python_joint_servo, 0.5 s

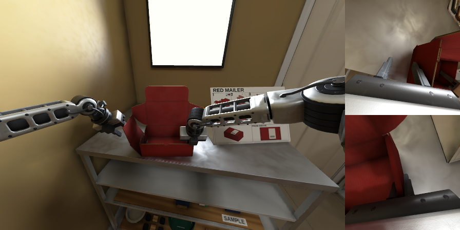R joints 108 20 -123 85 -97 55 72, 581 -101 886, 44 -1 -90, -4 -100 -1, 9. L joints 95 50 -94 86 -86 55 40, 596 213 949, 45 -34 -82, -2 -93 37, 52. Torso joints 351. Base. Camera 131 -2 1256, 90 -2 -43, -3 -100 0
right.servo_j([1.885, 0.351, -2.144, 1.492, -1.688, 0.955, 1.261])
right.gripper.move(0.009)
left.servo_j([1.658, 0.865, -1.647, 1.493, -1.501, 0.964, 0.698])
left.gripper.move(0.052)
torso.move(0.351)
base.move(0.000, 0.000, 0.000)

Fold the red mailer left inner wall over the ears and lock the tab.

right.servo_j([1.879, 0.349, -2.156, 1.496, -1.716, 0.940, 1.282])
right.gripper.move(0.000)
left.servo_j([1.739, 0.752, -1.702, 1.508, -1.611, 1.057, 0.836])
